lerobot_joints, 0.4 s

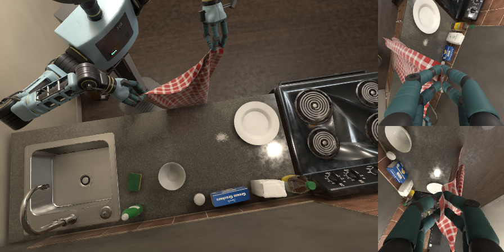R joints 159 67 -121 129 115 -69 -81, 408 -161 1361, 48 33 -81, -74 65 -17, 0, tips 18 -1 130, 19 10 132, -19 12 131, -19 -2 130. L joints 132 41 -93 81 -68 79 22, 555 136 1483, 53 -37 -76, 73 -27 63, 0, tips 19 5 132, 19 -6 132, -19 -6 132, -19 7 133. Torso joints 858. Camera 740 -278 2153, -13 17 -98, 81 59 -1
{"right_j1.pos": 158.7, "right_j2.pos": 66.6, "right_j3.pos": -120.5, "right_j4.pos": 129.1, "right_j5.pos": 115.3, "right_j6.pos": -68.7, "right_j7.pos": -80.9, "right_grip.pos": 0, "right_thumb_x.pos": 17.6, "right_thumb_y.pos": -0.6, "right_thumb_z.pos": 130.3, "right_index_x.pos": 18.6, "right_index_y.pos": 9.8, "right_index_z.pos": 132.3, "right_middle_x.pos": -18.6, "right_middle_y.pos": 12.3, "right_middle_z.pos": 130.7, "right_ring_x.pos": -18.6, "right_ring_y.pos": -1.7, "right_ring_z.pos": 129.8, "left_j1.pos": 132.0, "left_j2.pos": 40.5, "left_j3.pos": -93.1, "left_j4.pos": 80.9, "left_j5.pos": -67.8, "left_j6.pos": 78.5, "left_j7.pos": 21.8, "left_grip.pos": 0, "left_thumb_x.pos": 18.7, "left_thumb_y.pos": 4.9, "left_thumb_z.pos": 132.1, "left_index_x.pos": 18.6, "left_index_y.pos": -5.5, "left_index_z.pos": 132.1, "left_middle_x.pos": -18.6, "left_middle_y.pos": -6.1, "left_middle_z.pos": 132.4, "left_ring_x.pos": -18.6, "left_ring_y.pos": 7.1, "left_ring_z.pos": 132.9, "t1.pos": 858.0}

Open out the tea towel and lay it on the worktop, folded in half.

{"right_j1.pos": 154.7, "right_j2.pos": 67.2, "right_j3.pos": -104.1, "right_j4.pos": 119.0, "right_j5.pos": 123.7, "right_j6.pos": -93.8, "right_j7.pos": -81.9, "right_grip.pos": 0, "right_thumb_x.pos": 18.8, "right_thumb_y.pos": 22.0, "right_thumb_z.pos": 116.1, "right_index_x.pos": 18.6, "right_index_y.pos": -27.6, "right_index_z.pos": 106.1, "right_middle_x.pos": -18.6, "right_middle_y.pos": -21.4, "right_middle_z.pos": 109.4, "right_ring_x.pos": -18.6, "right_ring_y.pos": 28.1, "right_ring_z.pos": 106.8, "left_j1.pos": 127.2, "left_j2.pos": 34.5, "left_j3.pos": -91.9, "left_j4.pos": 77.9, "left_j5.pos": -69.1, "left_j6.pos": 70.4, "left_j7.pos": 14.2, "left_grip.pos": 0, "left_thumb_x.pos": 18.6, "left_thumb_y.pos": -21.3, "left_thumb_z.pos": 115.5, "left_index_x.pos": 18.6, "left_index_y.pos": 31.8, "left_index_z.pos": 104.6, "left_middle_x.pos": -18.6, "left_middle_y.pos": 31.5, "left_middle_z.pos": 104.2, "left_ring_x.pos": -18.6, "left_ring_y.pos": -31.7, "left_ring_z.pos": 104.2, "t1.pos": 857.4}
